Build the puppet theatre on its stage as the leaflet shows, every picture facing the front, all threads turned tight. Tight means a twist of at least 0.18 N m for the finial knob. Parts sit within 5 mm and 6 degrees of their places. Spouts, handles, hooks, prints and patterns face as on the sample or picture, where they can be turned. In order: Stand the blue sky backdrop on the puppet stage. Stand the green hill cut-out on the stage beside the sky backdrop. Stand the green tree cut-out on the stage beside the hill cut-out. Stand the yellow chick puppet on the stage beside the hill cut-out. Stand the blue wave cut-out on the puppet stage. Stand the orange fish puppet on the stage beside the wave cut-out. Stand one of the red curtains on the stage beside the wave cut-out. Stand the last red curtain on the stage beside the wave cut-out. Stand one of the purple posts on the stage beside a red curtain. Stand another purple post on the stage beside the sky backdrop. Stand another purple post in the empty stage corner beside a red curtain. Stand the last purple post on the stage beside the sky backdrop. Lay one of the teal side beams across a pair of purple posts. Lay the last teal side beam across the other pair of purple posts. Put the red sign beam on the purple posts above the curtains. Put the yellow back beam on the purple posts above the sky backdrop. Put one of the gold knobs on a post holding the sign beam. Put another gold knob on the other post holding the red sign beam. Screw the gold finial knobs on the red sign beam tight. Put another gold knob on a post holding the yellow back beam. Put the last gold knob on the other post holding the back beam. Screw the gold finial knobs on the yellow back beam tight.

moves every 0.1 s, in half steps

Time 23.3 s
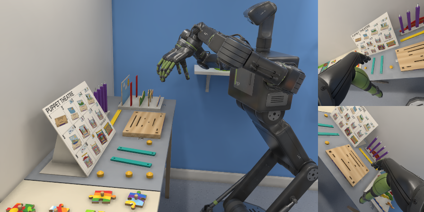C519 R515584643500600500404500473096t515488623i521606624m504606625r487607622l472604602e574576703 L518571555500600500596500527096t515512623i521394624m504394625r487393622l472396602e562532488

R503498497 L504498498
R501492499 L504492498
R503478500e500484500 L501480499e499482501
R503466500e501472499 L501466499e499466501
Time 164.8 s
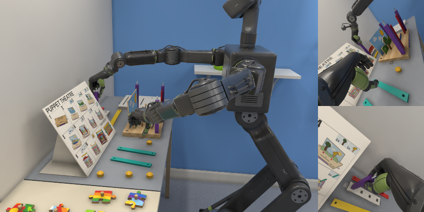C519 R418609609491600501401491510005t515530624i517557625m507543572r490540564l479539558e519559636 L483623534479591537544542421045t515483624i521423625m504423625r488422622l473421609e535556438

Rt503531487i505470485m500500497r500500497
Rm500500497r500500497l501500497
Rt504530488m500500497l500500498
Ri506469484m500500497r500500497l500500498
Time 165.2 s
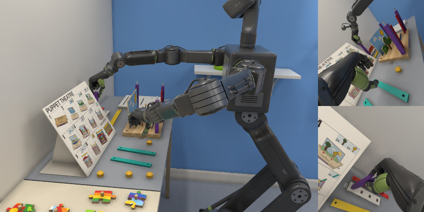C519 R418609609491600501401491510004t515531624i517557626m507543568r490540561l479540555e519559636 L483623534479591537544542421045t515483624i521423625m504423625r488422622l473421609e535556438

Rm500500497l500500498
R503494503
R503482503i506470484m500500497r500501497l500501498
R506470502
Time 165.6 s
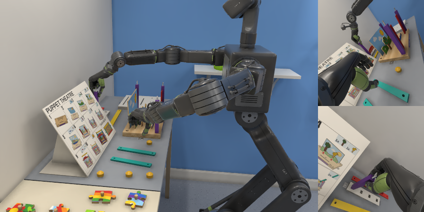C519 R418608609491600501401491510005t515531624i516557626m507544565r490541558l479540553e519559636 L483623534479591537544542421045t515483624i521423625m504423625r488422622l473421609e535556438

R515466498e502478510
R531468492503500503500m500501498r500501499l500501499
R556476482506498505500
R581488475507498504500
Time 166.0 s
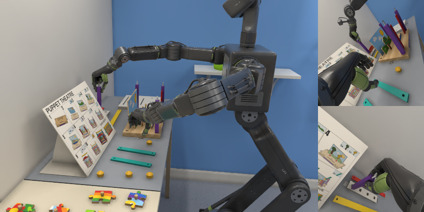C519 R425602607489599504401488509005t515531624i516557626m507544563r490542556l478541551e521554643 L483623534479591537544542421045t515483624i521423625m504423625r488422622l473421609e535556438

R596490470509498505500r499501499
R603492462510498506500e525488544
R600494450512498508500e514488523
R595496437512498508500e501488501
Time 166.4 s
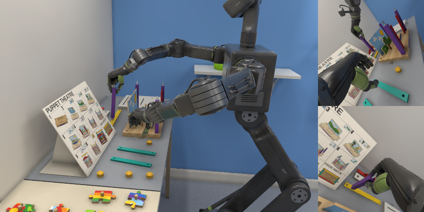C519 R446600598483598511402482506005t515531624i516557626m507545563r490542556l478542551e527552652 L483622535479591537544542421045t515483624i521423625m504423625r488422622l473421609e535555438

R582496423510498506500e486488474
R571498413510498506500
R564498407510498506500
R555500410509500508500
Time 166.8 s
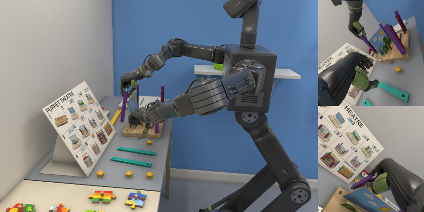C519 R461599580476596518403475503005t515531624i516557626m507545563r490543556l478542551e522550644 L483622534479591537544542421045t515483624i521423625m504423625r488422622l473421609e535555438

R545508433507500507500
R537514464507498504500
R522516496e497502492
R510514516
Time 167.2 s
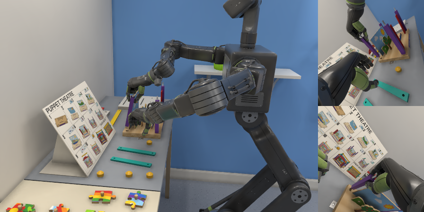C519 R469602571473594522404472501005t515531624i516557626m507545563r490543556l478542551e519551635 L483623534479591537544542421045t515483624i521423625m504423625r488422622l473421609e535555438

R504508517
R503504505500500500500
hold
R501496501t506530487r500501500
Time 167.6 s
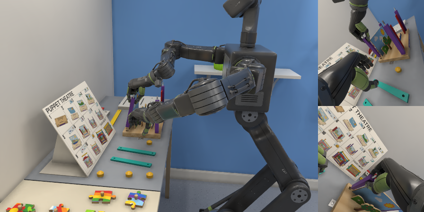C519 R469604572473594522404472501005t515531624i516557626m507545563r490543556l478542551e519552637 L483623534479591537544542421045t515483624i521423625m504423625r488422622l473421609e535556438

hold
R499502501499502499500
R497508497497504497500
R502508494
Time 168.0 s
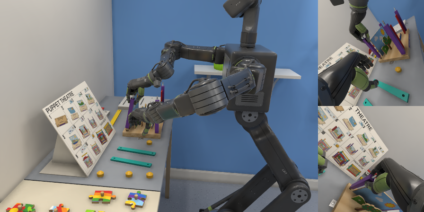C519 R469605572474594522404473503005t517531624i516557626m507545563r490543556l478542551e519553636 L483623534479591537544542421045t515483624i521423625m504423625r488422622l473421609e535555438

R507502493t503530488
R505500497499500499500
R500498506494500498500
R487496523485502490500
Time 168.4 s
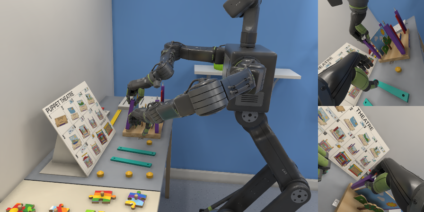C519 R469605571475595520403474504005t517531624i516557626m507545563r490543556l478542551e519553636 L483623534479591537544542421045t515483624i521423625m504423625r488422622l473421609e535555438

R474496538478504480500
R465498546473502476500
R466504545473500479500
R479506530482502487500
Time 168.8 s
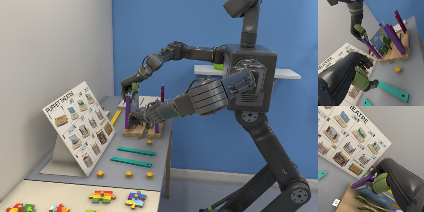C519 R462605579491600502401490509005t517531624i516557626m507545563r490543556l478542551e523555647 L483622534479591537544542421045t515483624i521423625m504423625r488422622l473421609e534555438

hold
hold
R504504501
R503506503t503534485i507467482e499498501
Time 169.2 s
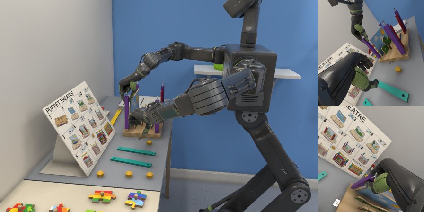C519 R461605580493600500401493510005t517531624i516557626m507545563r490543556l478542551e524555648 L483623534479591537544542421045t515483624i521423625m504423625r488422622l473421609e535556438

R503512503500498500500t503537483i507465479e500498500
R503518503i508464478
R504524504503498500500t504537482
R503532505504498498500
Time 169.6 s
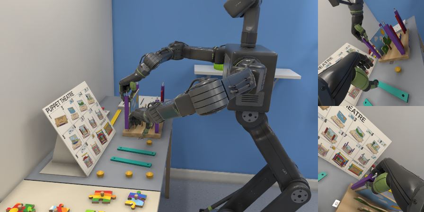C519 R461605580491600499401492509005t516531624i516557625m507545563r490543556l478542551e524555648 L484622534479591537544542421045t515483624i521423625m504423625r488422622l473421609e535555438

R503538505
R503538505503498497500
R504524504
R507524504
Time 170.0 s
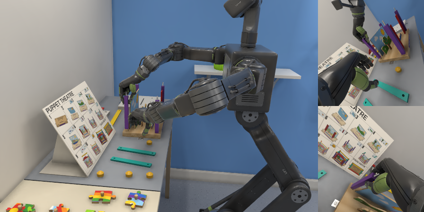C519 R461607581492600500401492507005t517531624i516557625m507545562r490543556l478542551e524556648 L483623534479591537544542421045t515483624i521423625m504423625r488422622l473421609e534555438

hold
hold
R504514504
R504502504
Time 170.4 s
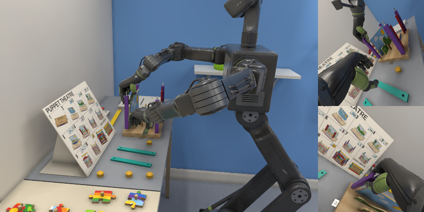C519 R461607581492600500401492507005t517531624i516557625m507545562r490543556l478542551e524556648 L483623534479591537544542421045t515483624i521423625m504423625r488422622l473421609e534556438

R506492502
R507482498503500500500
R515482489510498509500
R524494479521496516500
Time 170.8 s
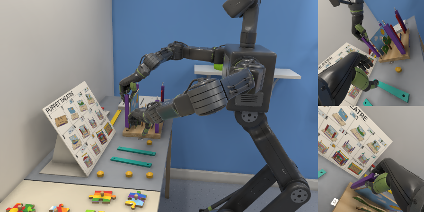C519 R462605580491599504401490507005t517531624i516557625m507545562r490543556l478542551e524554647 L483623534479591537544542421045t515483624i521423625m504423625r488422622l473421609e535555438

R528504474525496517500
R525506474524496518500
R521504479521496516500
R518502486516498512500e488492471
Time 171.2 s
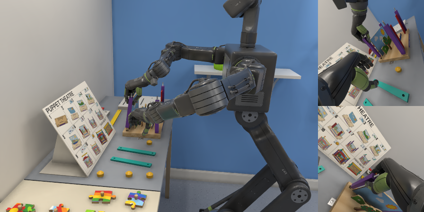C519 R467606575478595521403477501005t517531624i516557625m507545562r490543556l478542551e520554640 L483623534479591537544542421045t515483624i521423625m504423625r488422622l473421609e535555438

R511500494507498507500
hold
hold
hold
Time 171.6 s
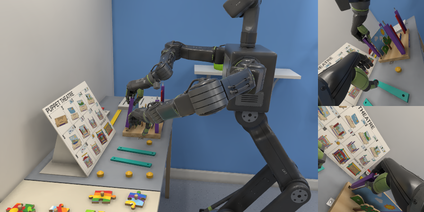C519 R468607574475594524403474499005t517531624i516557625m507545562r490543556l478542551e519553638 L483623534479591537544542421045t515483624i521423625m504423625r488422622l473421609e535555438

hold
hold
R503504497500502500500
R504508493501504501500
R507506493
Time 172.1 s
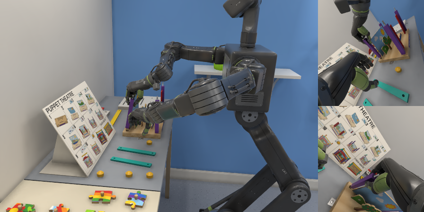C519 R468608573475594525403474500005t517531624i516557625m507545562r490543556l478542551e519554636 L483623534479591537544542421045t515483624i521423625m504423625r488422622l473421609e535555438

R509502492
R505500497499500499500
R499498504493500496500
R487496521484502488500
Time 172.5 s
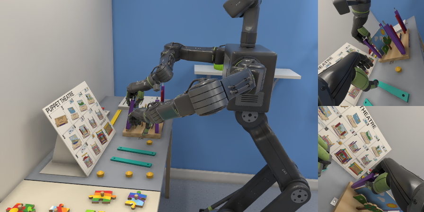C519 R468608572476594523403475501005t517531624i516557625m507545562r490543556l478542551e519555636 L483623534479591537544542421045t515483624i521423625m504423625r488422622l473421609e535555438

R477494535478504480500
R469498544473502479500
R469502542473502479500
R482504527484502485500
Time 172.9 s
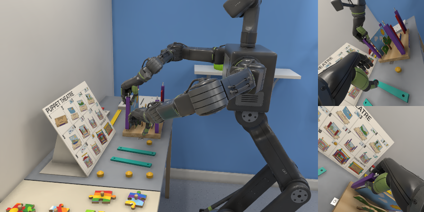C519 R462608580491599505401491506005t517531624i516557625m507545562r490543556l478542551e523556646 L483622535479591537544542421045t515483624i521423625m504423625r488422622l473421609e535555438

hold
hold
hold
R503508503
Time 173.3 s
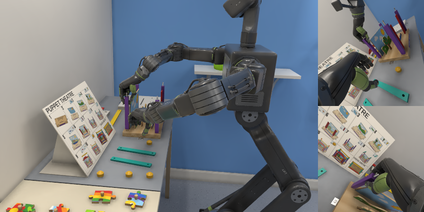C519 R461608581494600503400493507005t517531624i516557625m507545562r490543556l478542551e524556647 L483623534479591537544542421045t515483624i521423625m504423625r488422622l473421609e535556438

R504516504499498501500e500502500
R504520504e503506505
R504520504499500499500
R502524504
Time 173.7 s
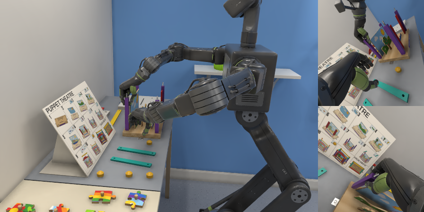C519 R461610581493600501400493506005t517531624i516557625m507545562r490543556l478542551e524557648 L483622534479591537544542421045t515483624i521423625m504423625r488422622l473421609e535555438

R502526504
hold
hold
R506510502
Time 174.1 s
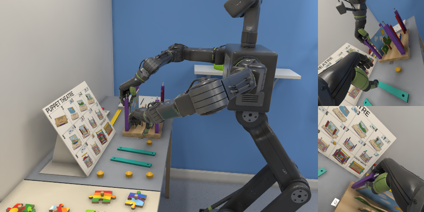C519 R461611581493600501400493507005t517531624i516557625m507545562r490543556l478542551e524558648 L483622534479591537544542421045t515483624i521423625m504423625r488422622l473421609e534555438

R506502502
R504496501
R504492501
R504490501
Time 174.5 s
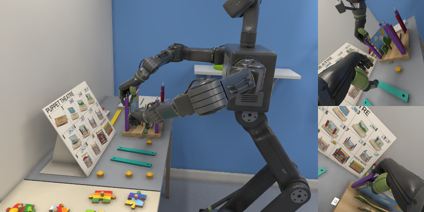C519 R461611581494600502400494507005t517531624i516557625m507545562r490543556l478542551e524557648 L483623534479591537544542421045t515483624i521423625m504423625r488422622l473421609e535555438

hold
hold
R503494500t503529489i506472486
R501496501t501510497i502490496
Rt500499500i500501500
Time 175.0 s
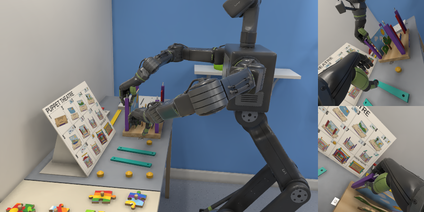C519 R461611581494600502400493507006t517530624i516557626m507545562r490543556l478542551e524557648 L483622534479591537544542421045t515483624i521423625m504423625r488422622l473421609e535555438

R503494503t500497500i500503500
R503482503t500496500i499504500
R504466501t499485499i499518499m500499505r500498503l501498502
R504450501t499488500m500499504r500499503l501497503
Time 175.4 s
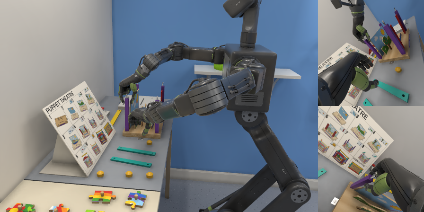C519 R462605581494600502400493507022t516520624i515569625m507544565r490542558l478540552e524556649 L483623534479591537544542421045t515483624i521423625m504423625r488422622l473421609e535555438

R501438501t499494500i500511500m500499507r500498506l501498505e501466501
R501432501m499500506r500499504e501458499
R504434501t500502500m499500506l500500503
R504448501m500500504r500500502
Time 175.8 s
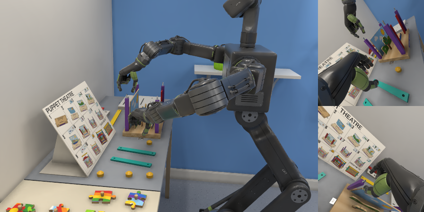C519 R462591581494600502400493507027t516518624i515576626m506543572r490541562l478539557e525548649 L483623534479591537544542421045t515483624i521423625m504423625r488422622l473421609e535556438

R501464501r500500502l500500502
R501478501r500500502
Rr500500502l501500502
Rr500500502
hold
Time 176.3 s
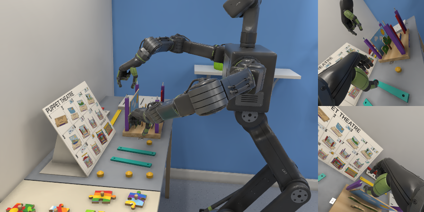C519 R461588581494600502400494507026t516518624i515575626m507543574r490541565l479539559e525545648 L483623534479591537544542421045t515483624i521423625m504423625r488422622l473421609e535555438

hold
hold
R503500503
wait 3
Li500498500m500501500
Lt500507501i499491501m500509497r500506498l500501500
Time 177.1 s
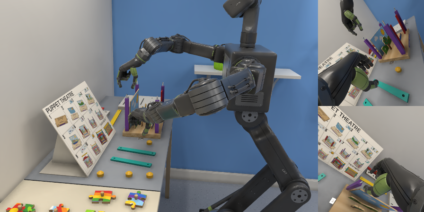C519 R462588581494600502400494507026t516518624i515575626m507543574r490541566l479539560e525546648 L483623534479591537544542421046t515484624i521422625m504424625r488422622l473421609e535555438

Lt500517501i497482501m501525480r501523487l502516497
Lt500524500i495479500m502531460r502534468l506535482
R501498501 Lt500522498i495481497m501520460r502528453l506537461
Li497489497m501508475r501514463l503522458
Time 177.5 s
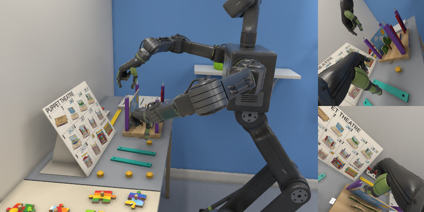C519 R461588581494600502400494507026t516518624i515575626m507543574r490541566l479539560e525546648 L483623534479591537544542421068t515509624i516398625m506456583r490459580l478461580e535555438

Lm501501488r501503482l501505474
Lm500501494l500499488
Lm500500496r500500498l500499496
Lr500499495l500499497
